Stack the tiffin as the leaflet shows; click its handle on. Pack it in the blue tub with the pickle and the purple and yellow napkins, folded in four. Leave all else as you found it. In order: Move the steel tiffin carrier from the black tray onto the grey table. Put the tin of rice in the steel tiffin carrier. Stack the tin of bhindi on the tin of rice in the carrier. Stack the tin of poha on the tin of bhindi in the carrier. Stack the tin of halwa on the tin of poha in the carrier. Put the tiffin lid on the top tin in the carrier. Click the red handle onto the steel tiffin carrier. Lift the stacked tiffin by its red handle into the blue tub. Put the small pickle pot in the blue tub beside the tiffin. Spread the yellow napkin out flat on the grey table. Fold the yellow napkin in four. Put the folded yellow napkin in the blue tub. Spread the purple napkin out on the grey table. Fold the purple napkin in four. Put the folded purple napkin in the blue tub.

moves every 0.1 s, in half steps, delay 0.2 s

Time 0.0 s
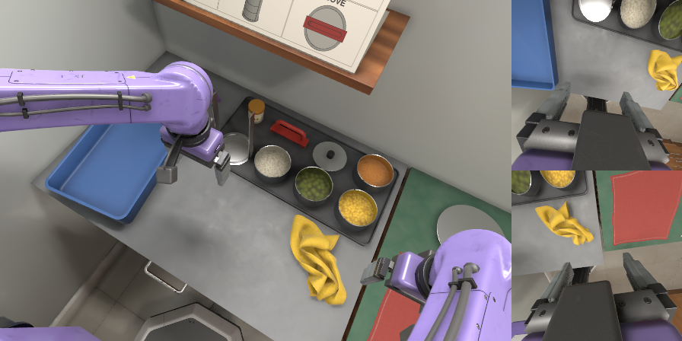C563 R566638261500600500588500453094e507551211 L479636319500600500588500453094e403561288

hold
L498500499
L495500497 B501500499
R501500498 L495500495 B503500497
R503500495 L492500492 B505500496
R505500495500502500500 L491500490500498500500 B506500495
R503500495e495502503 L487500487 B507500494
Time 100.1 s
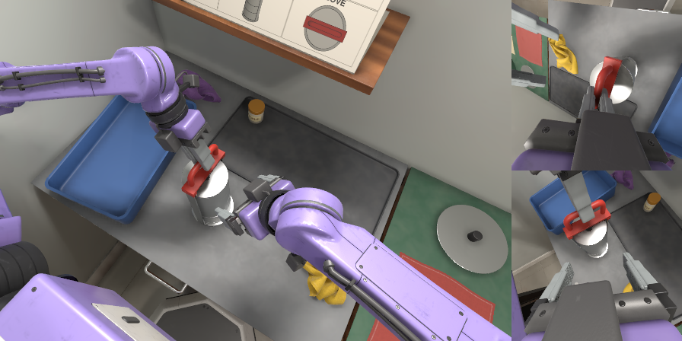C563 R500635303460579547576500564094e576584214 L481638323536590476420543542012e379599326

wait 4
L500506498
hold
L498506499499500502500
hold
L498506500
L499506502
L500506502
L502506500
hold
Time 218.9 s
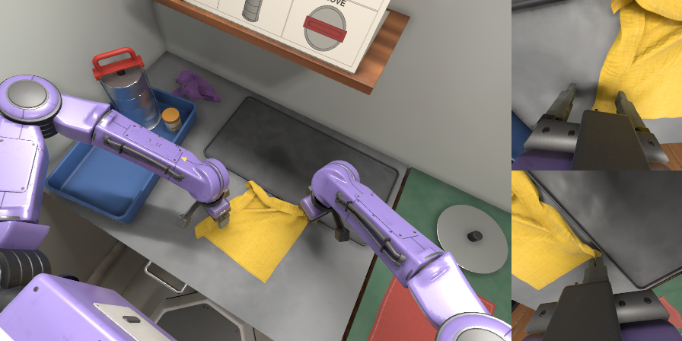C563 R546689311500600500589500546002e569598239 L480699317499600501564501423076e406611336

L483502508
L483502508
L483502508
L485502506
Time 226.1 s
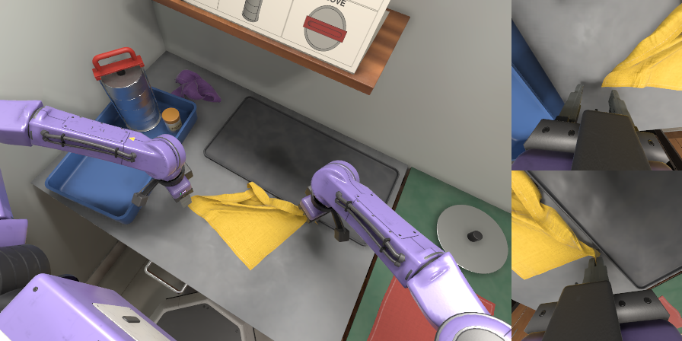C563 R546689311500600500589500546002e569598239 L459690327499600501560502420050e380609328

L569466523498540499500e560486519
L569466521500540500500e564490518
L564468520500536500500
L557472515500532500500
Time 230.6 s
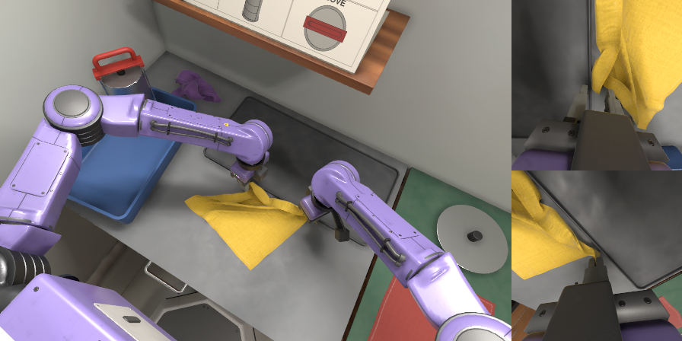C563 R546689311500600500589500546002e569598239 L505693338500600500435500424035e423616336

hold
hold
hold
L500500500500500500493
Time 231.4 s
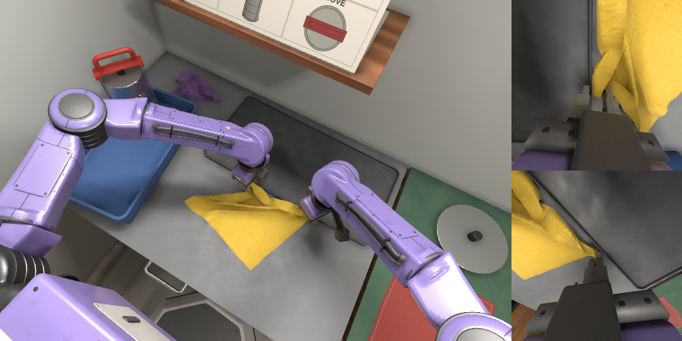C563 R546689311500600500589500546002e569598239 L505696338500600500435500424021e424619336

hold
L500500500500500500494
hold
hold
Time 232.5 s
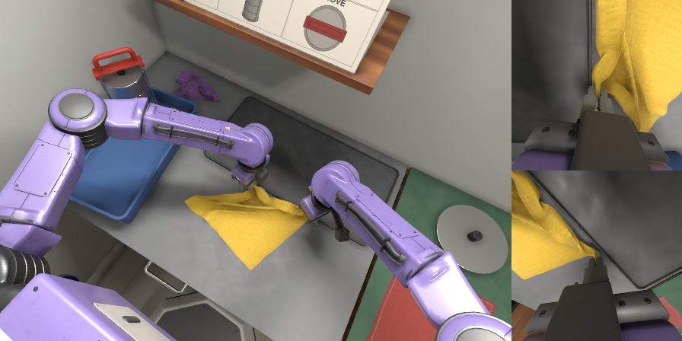C563 R546689311500600500589500546002e569598239 L505696337500600500435500424010e424619336

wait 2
L499496502500498500500
L499494502500496500500
L499486504500492500500
L498482507500488500500
L498474509500484500500
L496470509500482500500
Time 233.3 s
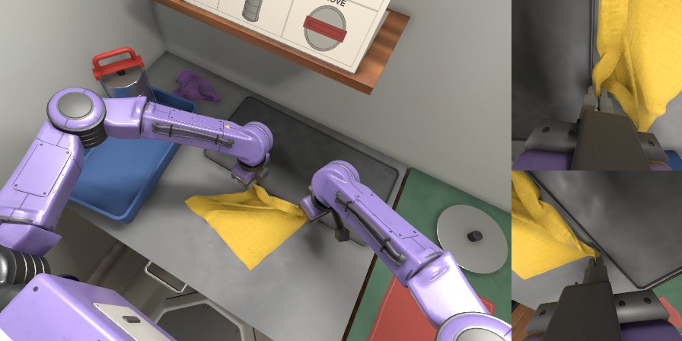C563 R546689311500600500589500546002e569598239 L505695338500600500437500422010e424618336

L498470509500482500500
L498474509500484500500
L499480506500488500500
L499486504500492500500
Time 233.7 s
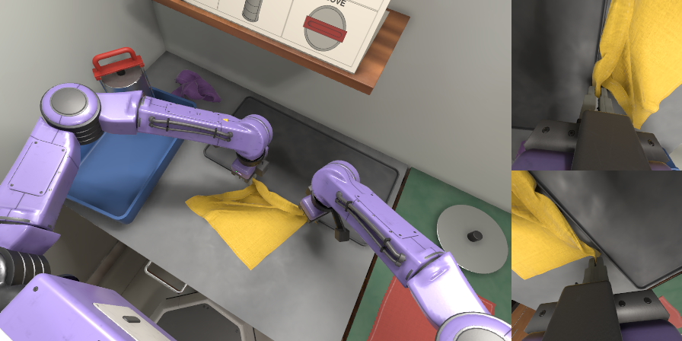C563 R546689311500600500589500546002e569598239 L505690339500600500446500416010e423615336

hold
hold
hold
hold
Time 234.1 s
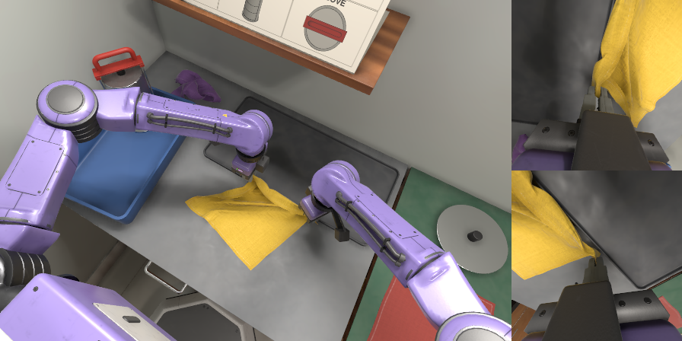C563 R546689311500600500589500546002e569598239 L504688340500600500449500414010e423613336

R500500500500502500500 L499500502500496500500
R499500502500504500500 L499500506500492500500
R495500505500508500500 L497502513500484500500
R494500508500512500500 L496502519500478500500e496506501
R490502511500516500500 L494504526500472500500
R489502513500518500500 L495504532500468500500
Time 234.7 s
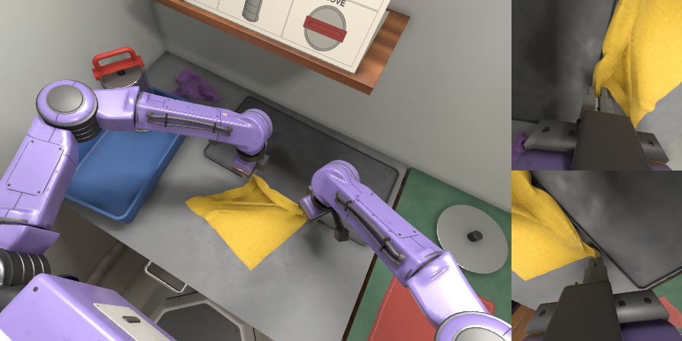C563 R546689311500600500590500544002e569598239 L504688341500600500453500412010e423613336

R489502513500520502500 L494502534500464500500
R489502513500520502500 L494502534500462500500
R491502513500520500500 L494502534500462500500
R489502513500522500500 L496504534500462500500
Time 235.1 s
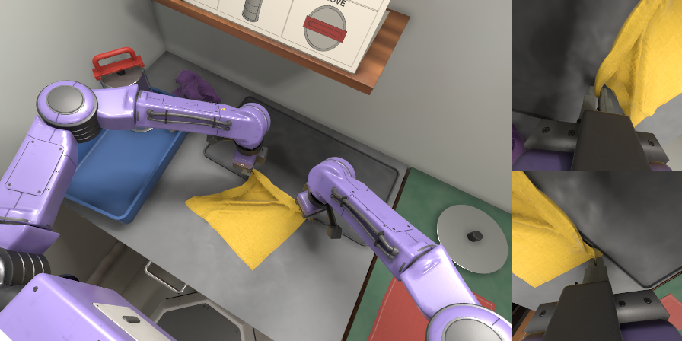C563 R544689313500600500594500535002e567597241 L503688346500600500469500405010e422614336

R489502515500522500500 L494504534500464500500
R489500515500522500500 L494504534502464500500e498506500
R491502513500518500500 L495502532502466500500e500504500
R490500511500516500500 L494502528500470500500
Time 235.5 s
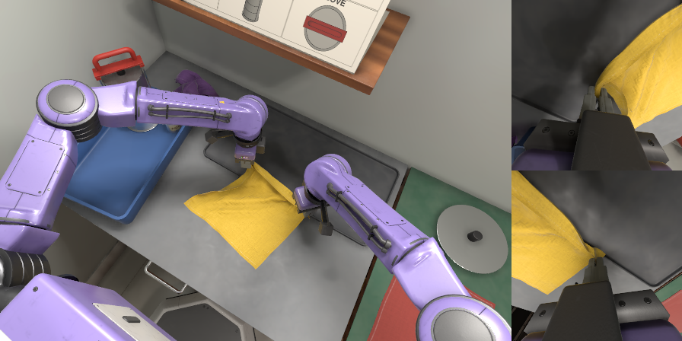C563 R543689315500600500597500525002e565597244 L503689351500600500488500401010e423613335

R494500508500512500500 L497502521500476500500
R497500505500510500500 L497500515500484500500
L498500509
hold
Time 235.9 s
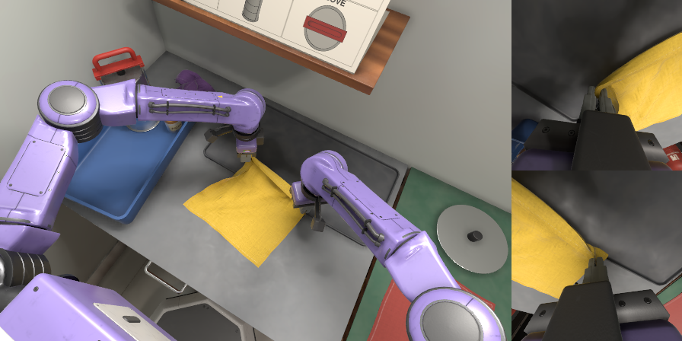C563 R541690317500600500599500515002e563597246 L502689356500600500506500400010e423613335

hold
hold
R501502498 L499500502502496501500
R500502500 L499500502502490501500
L500500502500482502500
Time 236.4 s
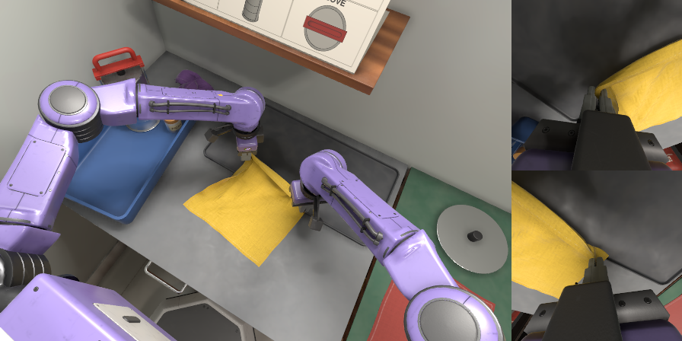C563 R541690318499600501599501512002e562597246 L502689357500600500511499401010e423613335

R500500502 L501500504500474500500
R499500502 L503502503500468500500
R497502505 L505502505502462500500
R497502505 L505502503502460501500e510496498
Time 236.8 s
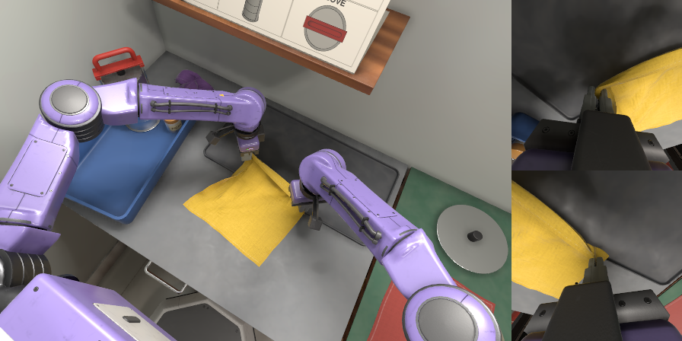C563 R540690318499600500599501512002e562597246 L502690357500600500522500402010e424612335

R497502505 L505500503502458501500
R497502503500498498500 L505500503500458500500
R497502503 L503500503500456500500
R499500502 L503502503500456500500
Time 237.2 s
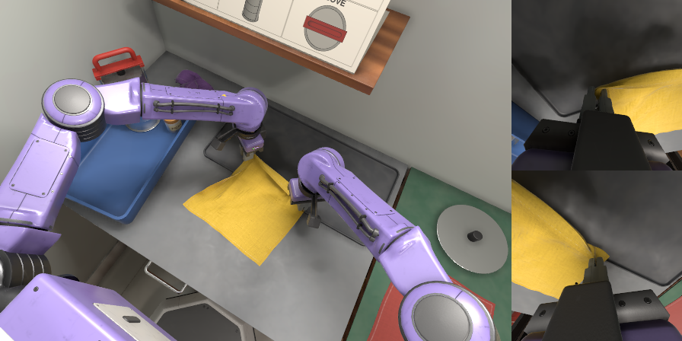C563 R540690319500600500599500512002e561597247 L503690358499600501543501410010e426612335

R499500502 L501502504502458500500
R500500502 L501502504502458500500e504496499
R500500502 L501502504500458500500
R501500504 L499502504500456500500
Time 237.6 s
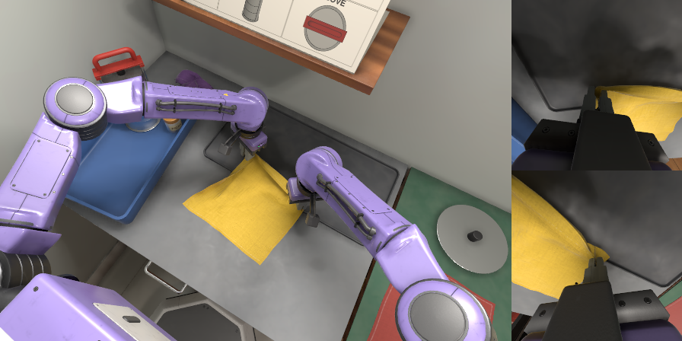C563 R539690320500600500599500512002e560597248 L503690358500600501564501423010e427610334

R499502504 L499502504500456500500
Re501510504 L499502506500458500500
R500502502 L499502506500458500500
R500500502 L499500506502458500500
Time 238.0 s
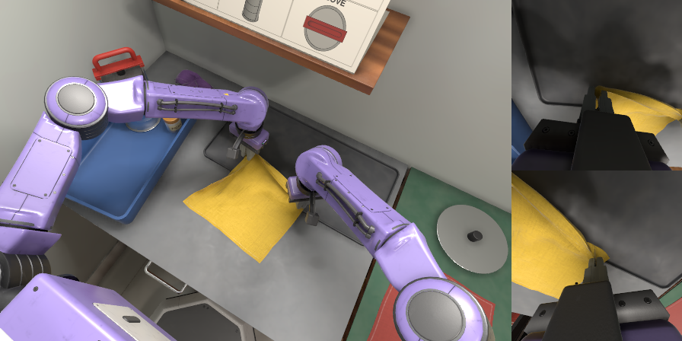C563 R539690321500600500599500512002e560598248 L504691359500600500581500441010e428609334

L498500507502456500500e502496500
R500500500 L498502507502460501500
R500502500 L498502507500464502500
L498502507500472502500
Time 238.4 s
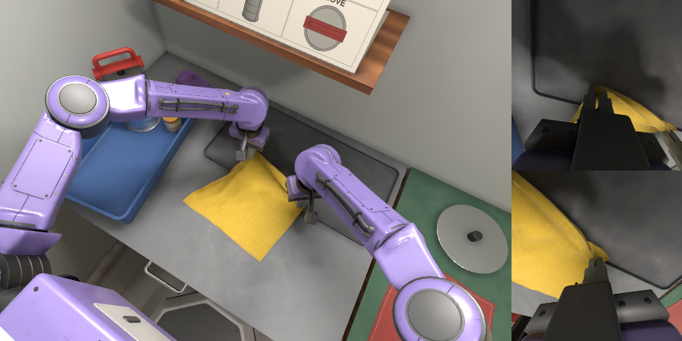C563 R539690322500600501599500512002e560599249 L504691359500600500591500459010e429608334

L497500505502480500500
L495500505502488500497
L495500505502494501497
L495500505500498502497
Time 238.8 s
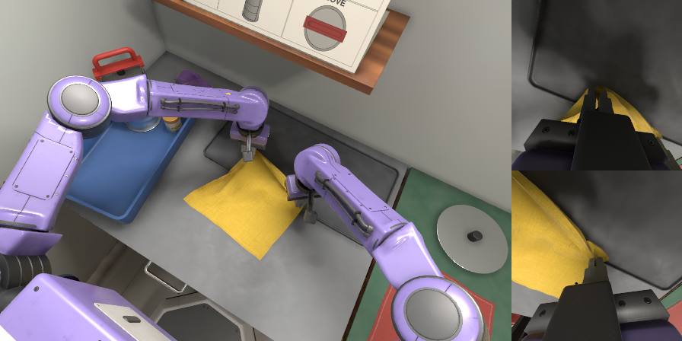C563 R538690322500600501599500512002e560599249 L504691359500600500597500476010e430608333

L495500505500498502497
L495500505502500501497
L495500505502500501497
L495498505502500501497
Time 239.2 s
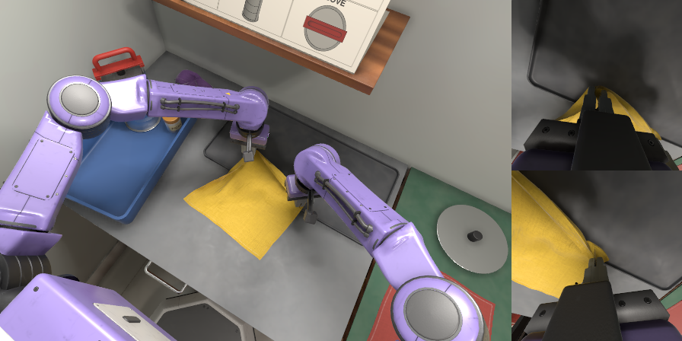C563 R538690322500600501599500512002e560599249 L504691359500600499597500478010e430607333

hold
hold
R503500497 L493498506502502500500
R502500500 L491498506502506500500
R497498503 L487494507502516501500
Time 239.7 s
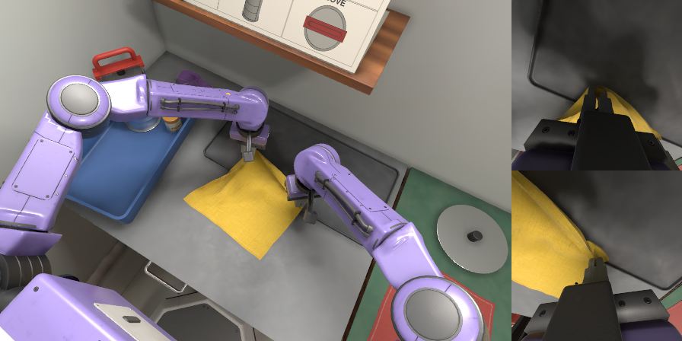C563 R538690322500600501599500512002e560599249 L504691359500600500597500477010e430607333

R493496506496502499500 L483492506500524502500
R490494509 L479488505500532502500
R488492511 L476488504500538500500e471502507
R486490511 L474486504502542500500e467504508
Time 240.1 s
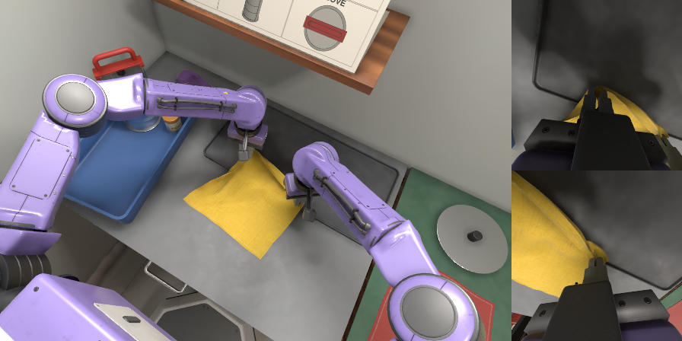C563 R537690323500600500599500512002e559599250 L503690360500600500595500468010e428607334

R486490511 L474488504500542500500
R488490509 L478488501500542502500
R489490505 L482488500500542502500
R490490500 L484488500500544502500
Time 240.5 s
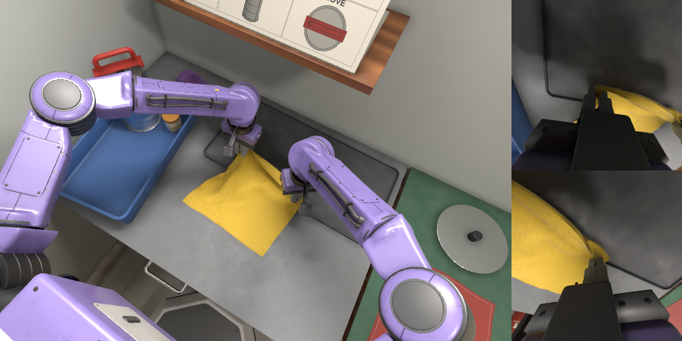C563 R535688325500600499599500512002e557599252 L499688360500600501585500447010e423607335

R489490498 L484490500500544500500
R489490498 L482490500500542500500
R487490499 L482492502500542500500e476508504
R490490500 L484490502500542500500e478508503
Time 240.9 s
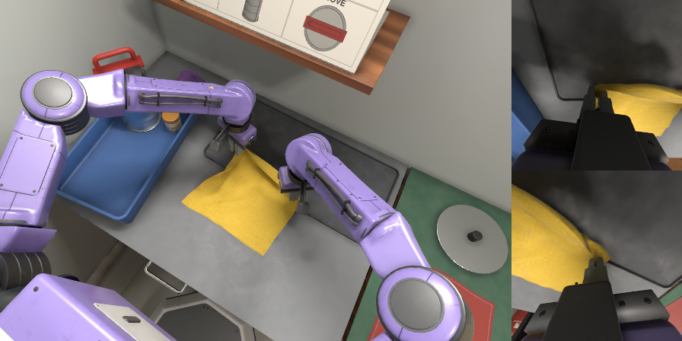C563 R534687325500600499599500512002e556598252 L496686360500600501570501428010e420607335

R489490498 L484492502498542500500e478512503
R491490498 L483490498499542502500
R488488495 L481490496500542502500
R488488493 L480488493500542500500
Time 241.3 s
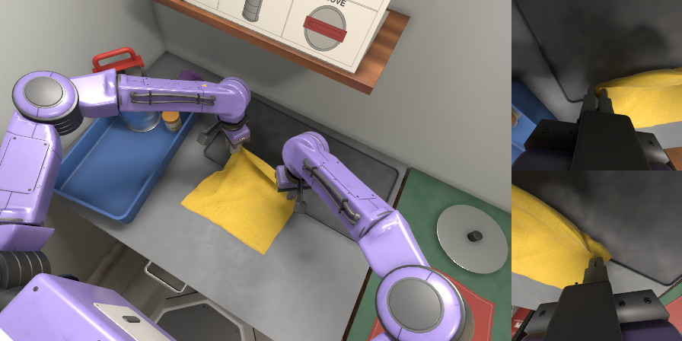C563 R532685325500600499599500512002e555597252 L493685361500600501550500414010e416608336

R485486489 L477486491500542500500
R485486489 L477484489500542500500
R485484487 L476484485500542500500
R484486483 L475484483500536500500e469502499
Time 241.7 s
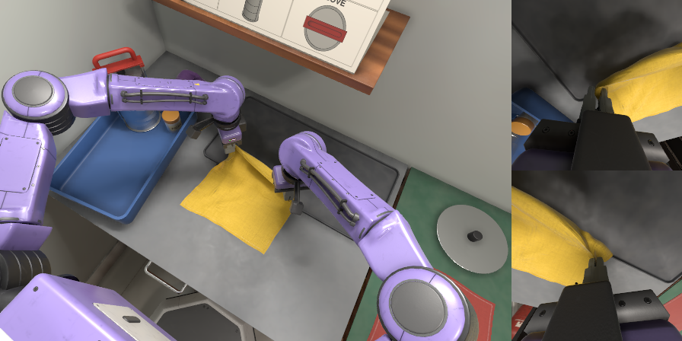C563 R530683324500600499599500512002e555595252 L489683359500600501528501404010e412608336

R483486479 L475486479498530500500e465504498
R480488476 L473490474499522502500
R477490475 L472492470500514502500
R477492471e504486489 L472492468500510502500
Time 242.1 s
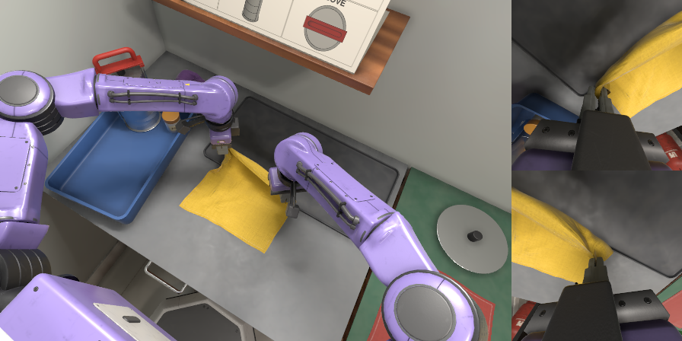C563 R527681321500600499599500512002e555593250 L485680357500600500508500400010e407608335

R477492471e504486489 L471494466
R478494470498500500500e504486489 L474494467498504500500
R481494474e502486491 L478494470
R485496481 L482496477500502500500
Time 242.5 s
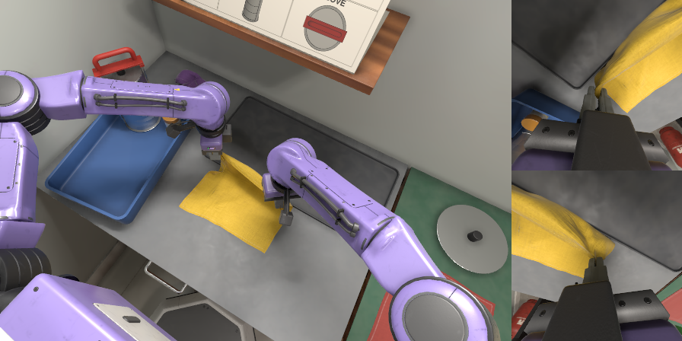C563 R523680317500600499599500512002e555590248 L481679351500600501502501400010e401607335

R489498486 L488498484
hold
hold
hold
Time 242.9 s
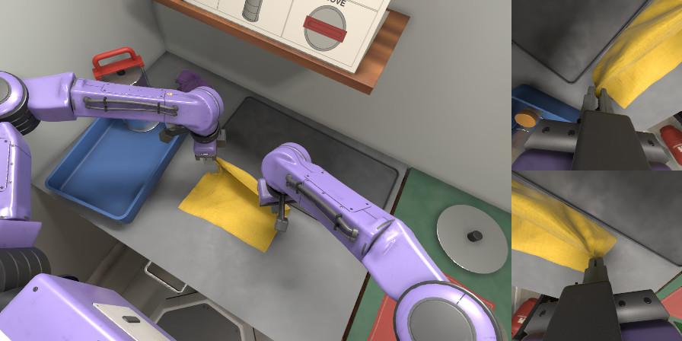C563 R521679314500600499599500512002e555588247 L478679348500600501501501400010e397607334

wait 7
R500500498 L497500497
R497502497502498500500 L494502491500498500500
R494506493502496500500 L488504484500496500500
R492508492502492500500 L484506477498494500500
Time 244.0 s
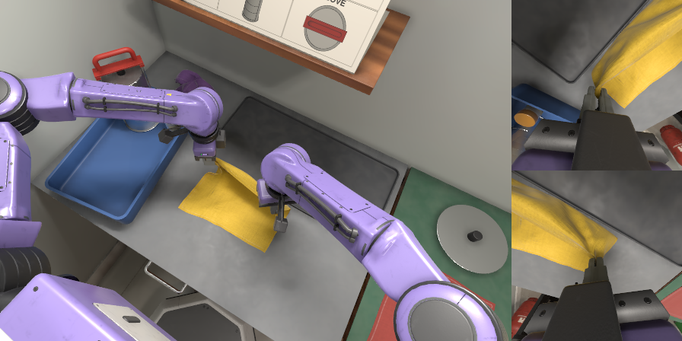C563 R520679313500600498599500512002e555587247 L478679347500600501501501400010e397607334

R491510488500490500500 L478508470498494499500
R489512486500488500500 L476512467498492499500
R488512484502488500500 L475514463498490500500
R486514483502490500500 L475514463498490500500e474510494
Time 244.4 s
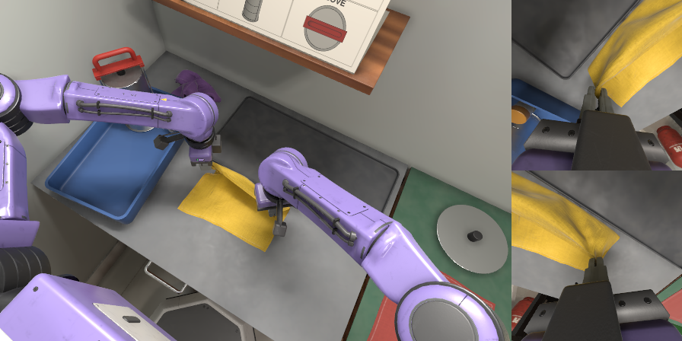C563 R519680312500600499599500516002e555587247 L475680344500600500504500400010e394607333

R488514482502490500500 L475514463500492500500
R488516482500490502500 L475516463500492500500
R487518480500490500500 L477518462500492500500
R487520479500492500500 L479520464498492500500
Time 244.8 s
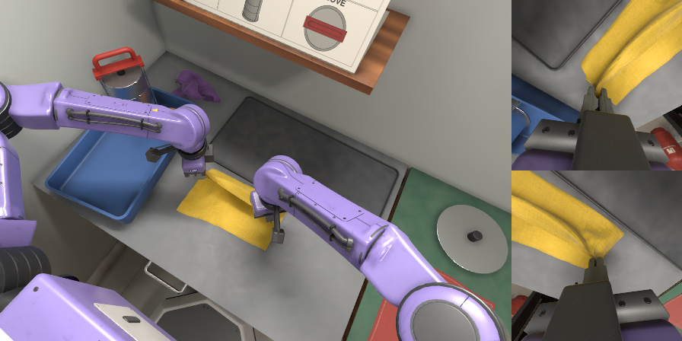C563 R517683309501600500597499522002e556587247 L471682337500600500509500400010e390608332

R487522479500494500500 L479522464498494500500
R489522478500494500500e506508501 L479522464500494500500
R489520480500494500500 L480522466500494500500
R490516482500494500500 L484518469500494500500
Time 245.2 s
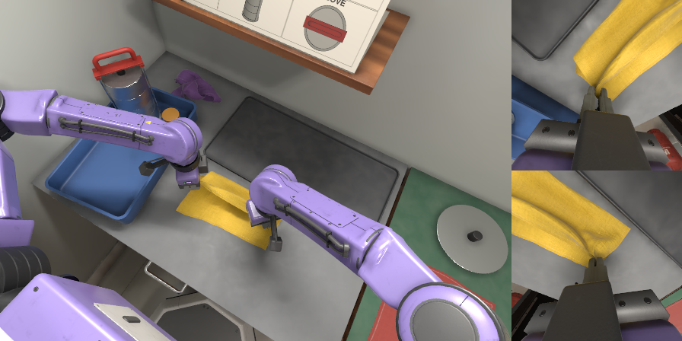C563 R515686306501600500596499526002e556588247 L468685332500600499513499401010e386609331

R492512485 L488514476
R494510491 L492510485
R497506495500498500500 L494506493
hold
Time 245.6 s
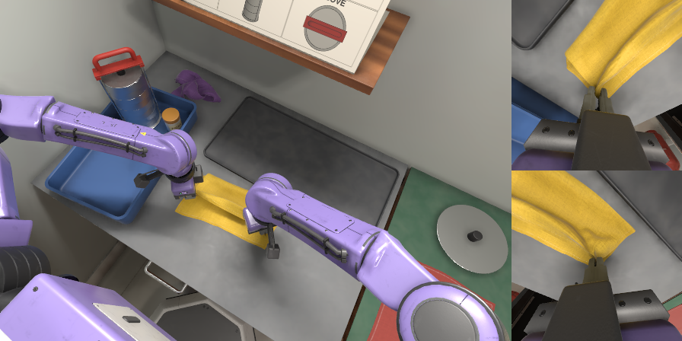C563 R513689303501600500595499530002e557589247 L465689327500600499516499401010e384610330

hold
hold
L499500496
R500500498500498500500 L496500493500498500500
R497500497500496500500 L492500485
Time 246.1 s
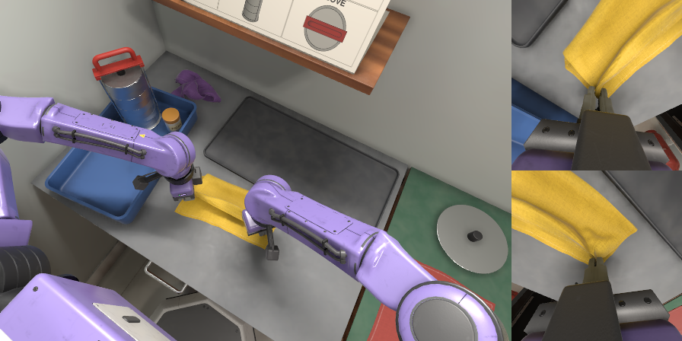C563 R513689302501600500595499530002e557589247 L464689326500600499516499401010e384610330

R495500495500494500500 L489502480502496500500
R494502493500492500500 L487502472e486508495
R494502491500490500500 L484504469500496502500
R494504491500490502500 L484504467500496502500
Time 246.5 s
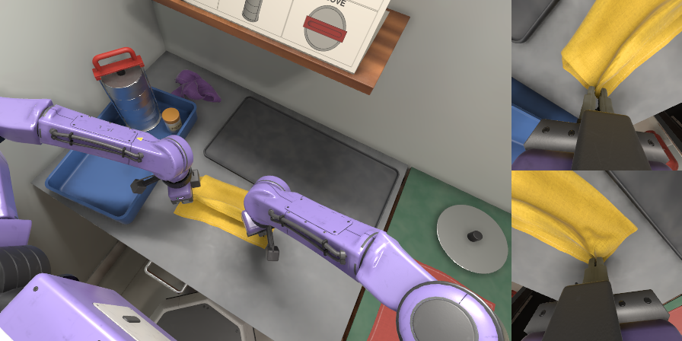C563 R513689302501600500595499532002e557589247 L463689324500600500518500402010e383610330

R494504491500490502500 L484506467
R494510491500490500500 L484510469
R494514491500492500500 L487514470500498500500
R494520491500494500500 L489520478
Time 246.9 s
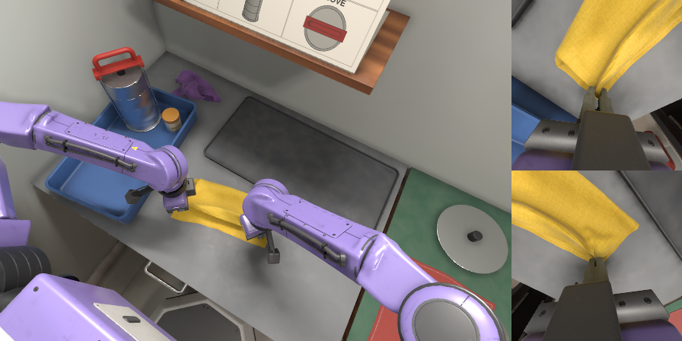C563 R512690301500600500593500538002e557589247 L460690319500600500520500402010e381611329

R494520493500496500500 L492522483
R497518495500496500500 L495518489
R499514496 L498514492
R500508498
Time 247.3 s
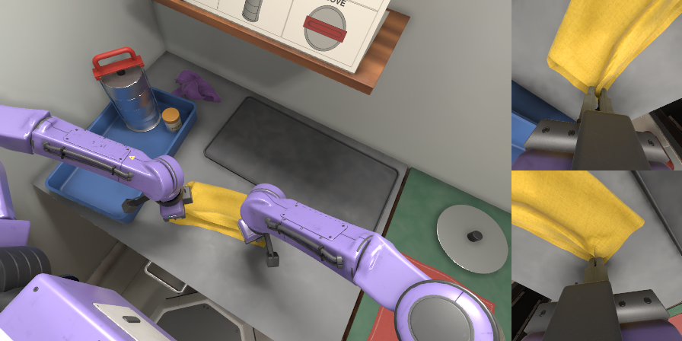C563 R511693299500600500591500541002e557590247 L458693315500600500521500402010e380612329

hold
hold
hold
R500498502 L500496502
R501494504500498500500 L501490504500498500500
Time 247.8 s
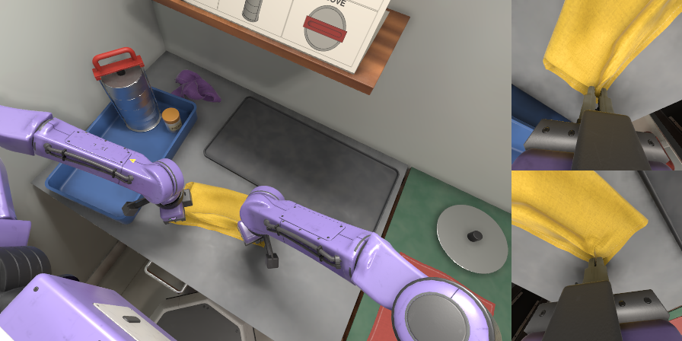C563 R510695299500600500591500542002e557591248 L458695314500600500521500402010e380613329

R502486510 L502480510
R501478514500496500500 L504472516500496500500
R502472518500494500500 L503464522500494500500
R503468520500494500500e503500497 L504458524500494500500
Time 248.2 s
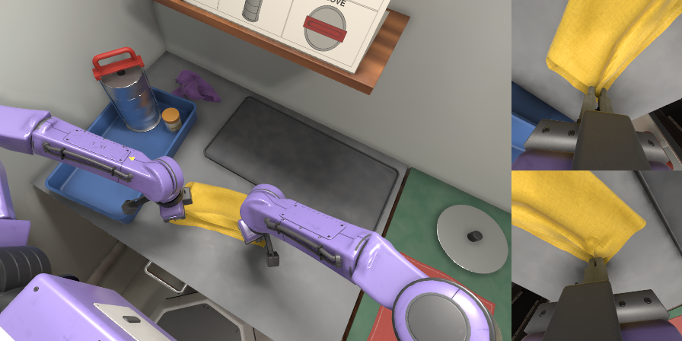C563 R511693300500600500590500543002e557591248 L458693315500600500521500402010e380612329

R503466522500492500500 L504454526500494500500
R503466522498494500500 L506454525500494500500
R503466522500494500500 L507454527500494500500e493492496
R504468524500496500500 L507456529
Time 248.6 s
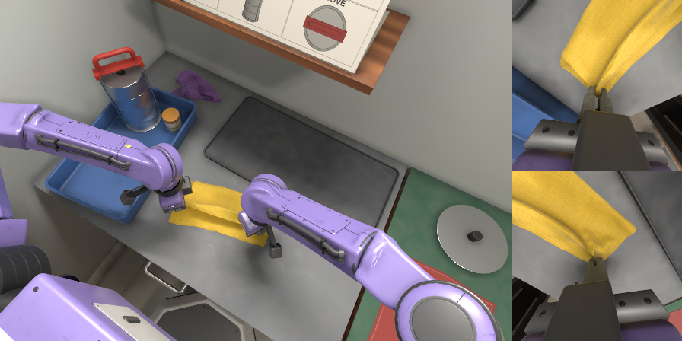C563 R511688303500600500589500546002e557590247 L459686319500600500525500403010e379610328

R502470524500496500500 L505456532500496500500
R502470526 L506458534
R503472528 L508458533
R505472528 L508458533
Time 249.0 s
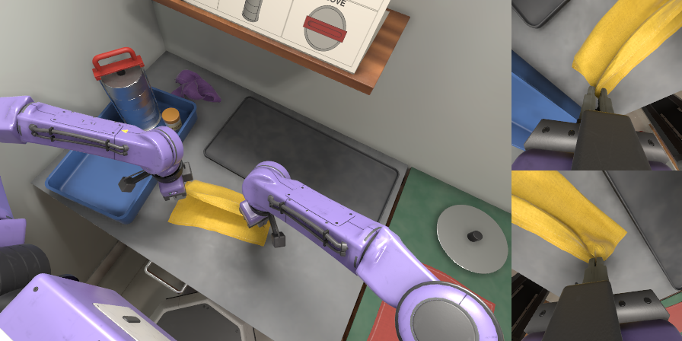C563 R511683307500600500588500548002e556590247 L460679324500600500527500404010e378608327

R505474528 L508458533
R504474526 L508458533
R504476526 L507462531
R503478522 L507466527
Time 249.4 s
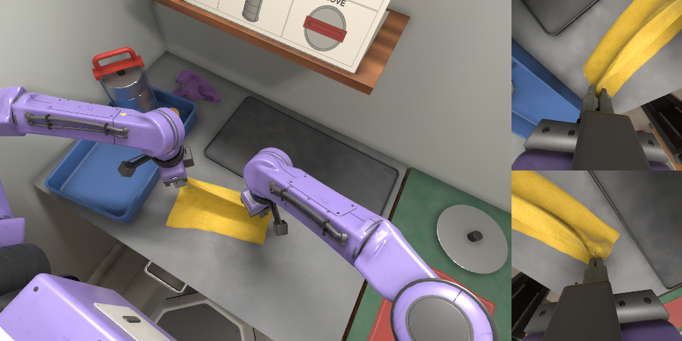C563 R512678312500600500588500548002e555589248 L461672329500600500528500404010e378606327

R502484518 L505474521
R503488512 L504482516
R501494506
hold
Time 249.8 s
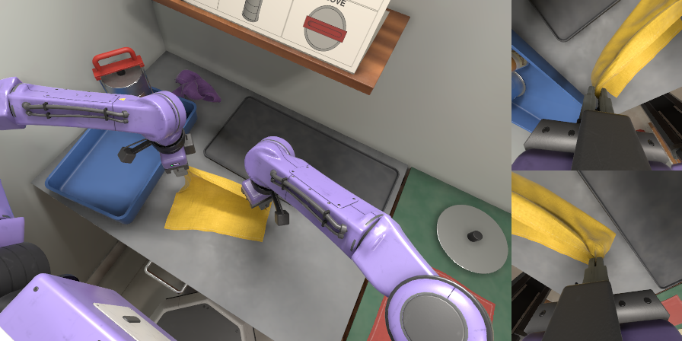C563 R512675315500600500588500548002e553589249 L462667334500600500528500404010e379604327

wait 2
R504500499 L504500501
R508498500500502500500 L509500502500502500500
R516498500500504500500e511504495 L517500504500504500500
R522498499500506500500e515504492 L526500506500506500500
